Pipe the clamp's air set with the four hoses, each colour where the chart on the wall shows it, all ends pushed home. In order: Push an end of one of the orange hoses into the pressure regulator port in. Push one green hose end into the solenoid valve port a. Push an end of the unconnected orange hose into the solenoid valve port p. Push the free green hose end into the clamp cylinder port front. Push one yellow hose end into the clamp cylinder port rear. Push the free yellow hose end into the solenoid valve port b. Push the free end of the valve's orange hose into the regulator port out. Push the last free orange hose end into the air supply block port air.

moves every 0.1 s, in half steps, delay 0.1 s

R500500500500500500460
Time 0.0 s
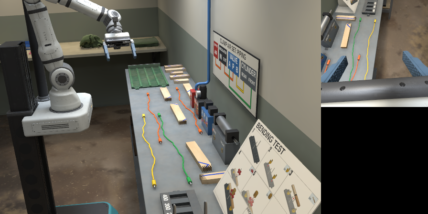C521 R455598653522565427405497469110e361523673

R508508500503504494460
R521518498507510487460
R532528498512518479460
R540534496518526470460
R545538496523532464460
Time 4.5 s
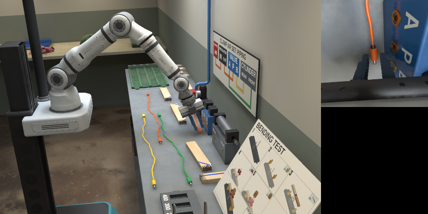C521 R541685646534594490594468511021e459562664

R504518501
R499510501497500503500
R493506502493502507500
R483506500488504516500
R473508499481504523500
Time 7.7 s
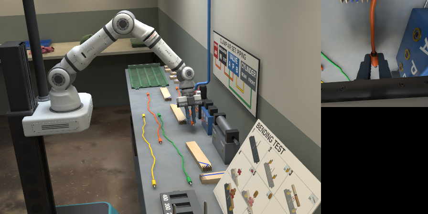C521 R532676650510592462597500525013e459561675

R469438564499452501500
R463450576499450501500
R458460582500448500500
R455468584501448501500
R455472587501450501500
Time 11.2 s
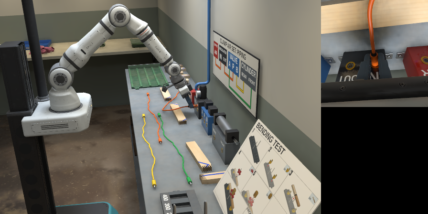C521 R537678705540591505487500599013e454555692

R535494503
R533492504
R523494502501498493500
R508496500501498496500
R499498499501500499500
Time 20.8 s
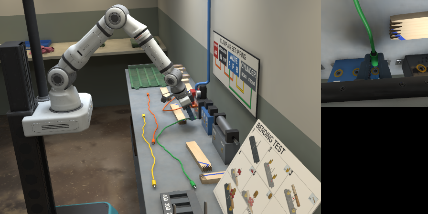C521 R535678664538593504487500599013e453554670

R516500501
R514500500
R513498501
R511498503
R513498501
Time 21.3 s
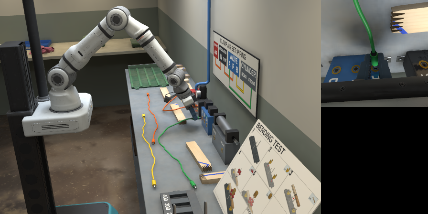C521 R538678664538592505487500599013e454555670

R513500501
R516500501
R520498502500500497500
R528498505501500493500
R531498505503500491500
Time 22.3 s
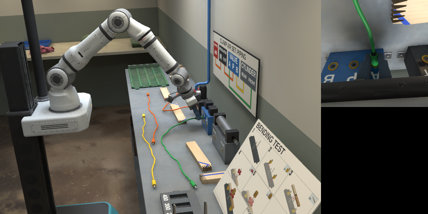C521 R542678665539592506487499599013e457558670

R510496501498500496500
R500498500499500499500
R493498499500500500500
hold
R491498497
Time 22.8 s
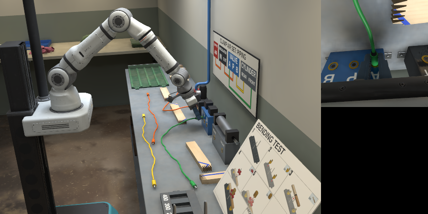C521 R542678665538592505488500599013e456557670

hold
hold
R497498500500500500500
hold
hold
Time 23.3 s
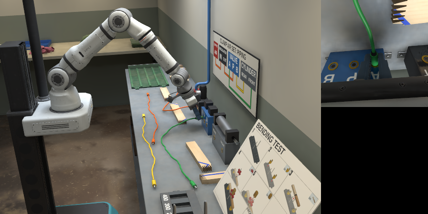C521 R542678665539592505488500599013e456557670

hold
R500498500
hold
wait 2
R500500500500500500512
hold
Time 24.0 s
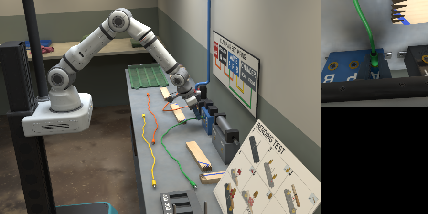C521 R542678665539592505488500599013e456557670

hold
hold
R496494499
R483478498
R472460495500506500500
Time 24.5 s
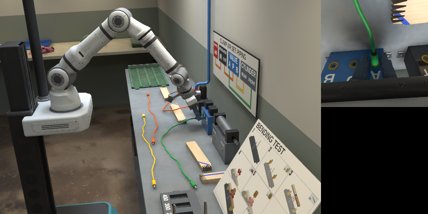C521 R542678665539592505488500599025e456557670

R464452488500518500500
R460452481500532500500
R454462473500542500500
R450470466500550500500
R448482462500554500500
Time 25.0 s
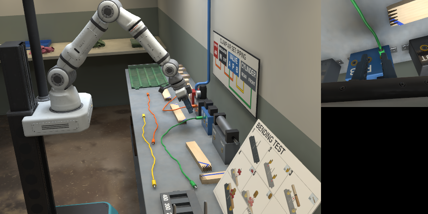C521 R531666660539592495513500599025e446546671

R447490457500554500500
R445498456501554501500
R444502455500554500500
R444506455499554501500
R445506456500554500500
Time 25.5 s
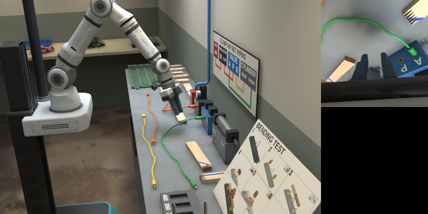C521 R516665648532592477559499581025e438541671

R445506456500554500500
R442508456500554500500
R444510457500552500500
R444514457500552500500
R447518460500552500500
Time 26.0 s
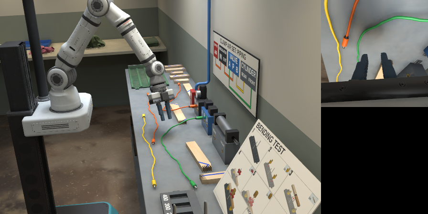C521 R499668635515592464592499538025e436539668

R448524464499552501500
R455528468499546501500
R464528474500538500500
R471530481500528500500
R478530485500518500500
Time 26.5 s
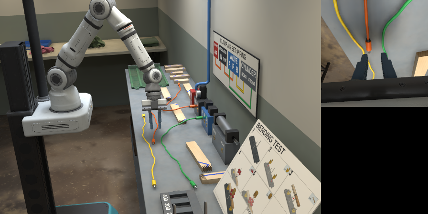C521 R488675628500592461600500500025e440543663

R489518492500508500500
hold
hold
hold
R501510501500500500496
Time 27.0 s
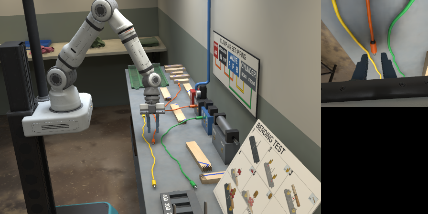C521 R487677627499592461600500496025e441544662

R500522503
R502530504
R500534503
R500532500
R498528496
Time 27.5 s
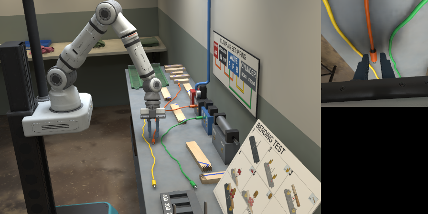C521 R487684627499592461600500496021e445548662

R500518492
R500510489
R500504492
hold
hold
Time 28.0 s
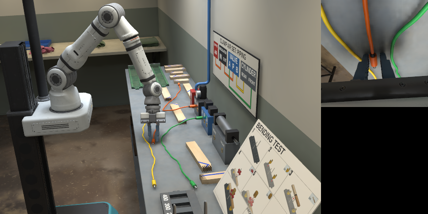C521 R487688625499592461600500496021e448551660

R500500500500500500479
hold
hold
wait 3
R500498500500498500500
R501478501500496500500
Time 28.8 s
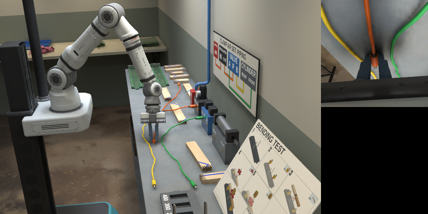C521 R487688625499592461600500496013e448551660

R504456501500492500500
R507444504500478500500
R510442507500464500500
R517440511500454500500
R524438515500450500500
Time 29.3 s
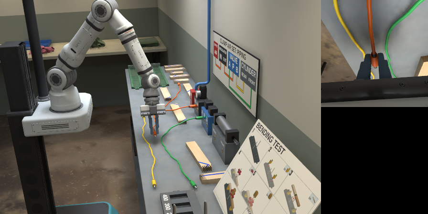C521 R488677626505592461599500513013e440543662

R533444523499446501500
R542456532500446500500
R550468537500446500500
R555480541500446500500
R558490544500444500500
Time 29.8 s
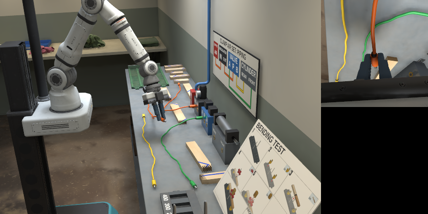C521 R498664633523592468581500558013e431536666

R558498544500444500500
R556504543500446500500
R556508543500446500500
R555514538500446500500
R554520533500448500500
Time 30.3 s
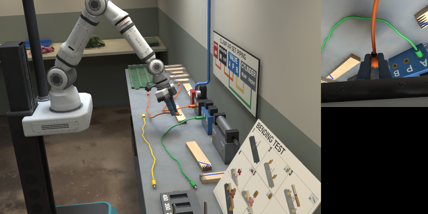C521 R514663645535592483543500590013e435539667

R552526527501450501500
R549530524501450501500
R547536520500454500500
R546542516499462499500
R541540512501476499500
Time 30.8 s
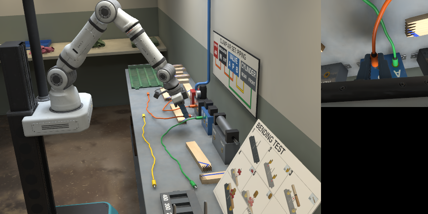C521 R528671652538592501498500600013e446547665

R533532506501490499500
R520518502
R507506501
hold
hold
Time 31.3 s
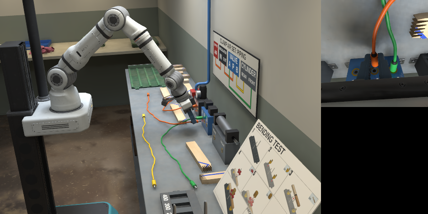C521 R535678654539592505487500599013e453555664

hold
R506500500
R511500497
R514500497
R514500497
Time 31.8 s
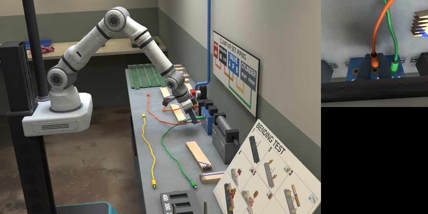C521 R537678653539592505487500599013e453555663

R513498498
R511500500
R513500501
R514500503
R516498501
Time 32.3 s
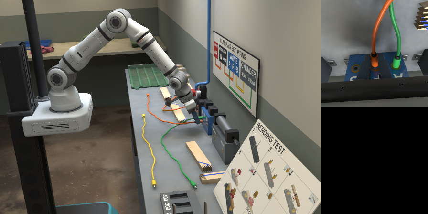C521 R540678653538592505487500599013e455557663

R520498502
R530498504500500494500
R534498505500500492500
R540498505500500489500
R545496505500500489500
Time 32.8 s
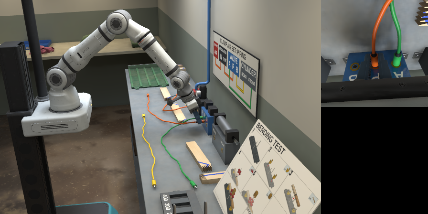C521 R542678653538592505488499599013e456559664

R544494506500500489500
R535492503
R524494504498500493500
R511496500498500496500
R501498499500500497500
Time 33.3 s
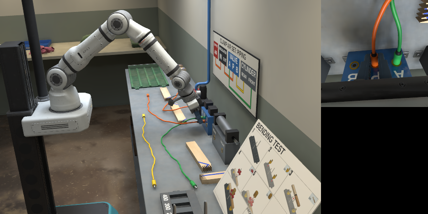C521 R543678654538592505488500599013e457559664

R493498499500500500500
R491498497
hold
hold
R497498500500500500500
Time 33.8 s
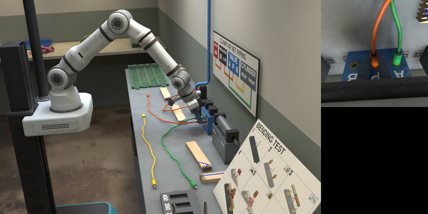C521 R543678654539592505488500599013e456559664

hold
hold
hold
R500498500
hold
hold
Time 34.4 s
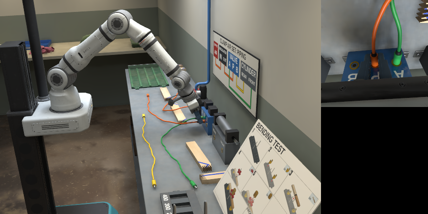C521 R543678654539592505488500599013e456559664

hold
R500498500500500500517
hold
hold
hold
hold
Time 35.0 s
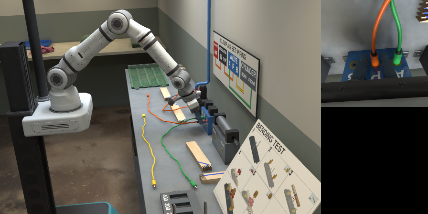C521 R543678654539592505488500599030e456559664

hold
R496496499
R484478496
R473458491500504500500
R467440471500512500500
R466438446500522500500
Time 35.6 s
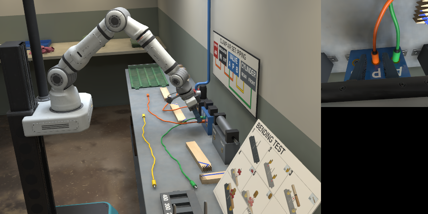C521 R539672652539592504490500600030e450552663

R471456412500532500500
R476476386499538501500
R484492372499542501500
R489502370500544500500
R489506370500542500500
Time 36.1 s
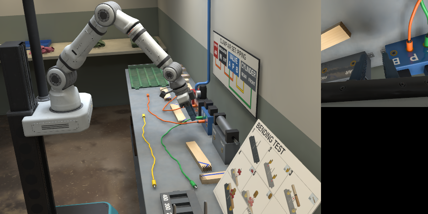C521 R533664628538592493519500598030e445549656

R487506369500542500500
R487506369499542499500
R486506370497542500500
R486506370499542501500
R489504370500544500500
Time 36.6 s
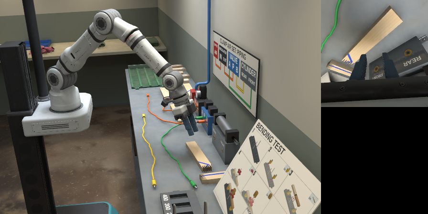C521 R530665593532592479555500583030e446556642

R487506372499544499500
R486506373497542500500
R486510373499542501500
R487518377500540500500
R488530394499536499500
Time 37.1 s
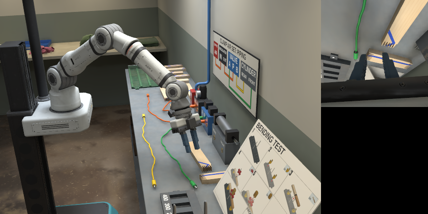C521 R526667558521592468584500555030e449570627

R490536418499528499500
R493538446499520499500
R496536466497512500500
R498520484
hold
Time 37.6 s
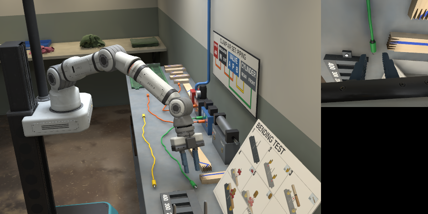C521 R524677538513592463594500533030e451589617

R500498500
hold
R500504500
R501510499
R501518496
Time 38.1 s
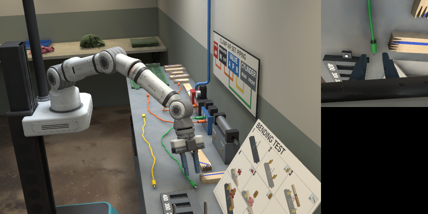C521 R524678537513592463594500533030e452590616

R501528496
R501532496
R500530497
R501526499
R500522500
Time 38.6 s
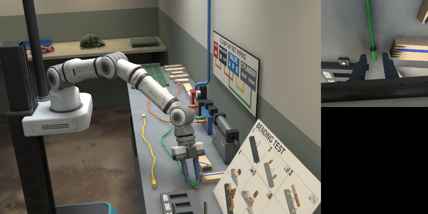C521 R524685536513592463594500533030e453596615

R500514500
R500506500
hold
hold
R500502500500500500470
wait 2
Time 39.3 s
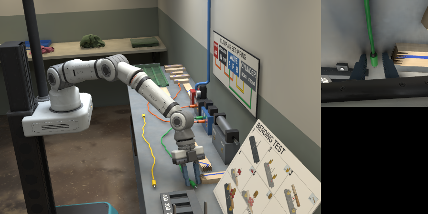C521 R524688536513592463594500533030e453597615

hold
hold
hold
R497498500
R497480503501498501500
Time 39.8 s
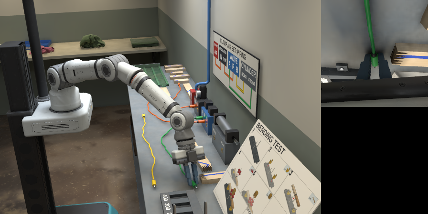C521 R524688536513592463594500533013e453597615

R500458508500494500500
R500438517500482500500
R501432525500468500500
R499428538500458500500
R498428551501454501500
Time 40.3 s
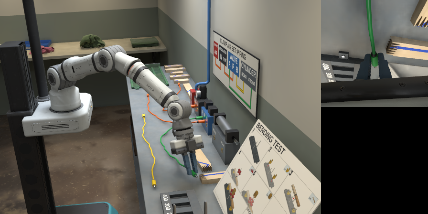C521 R524676540518592465589500546013e450586617

R499434565501450501500
R496444574501450501500
R496452579501450499500
R499458585501448499500
R508470588501448501500
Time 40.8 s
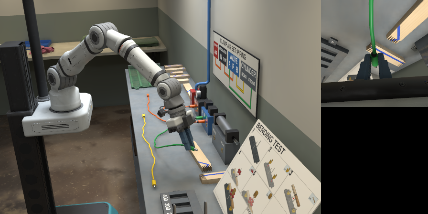C521 R523660557532592476560500580013e442564625

R520490583501450501500
R540522563500450500500
R553548537500448500500
R558562520500450500500
R555564514500454500500
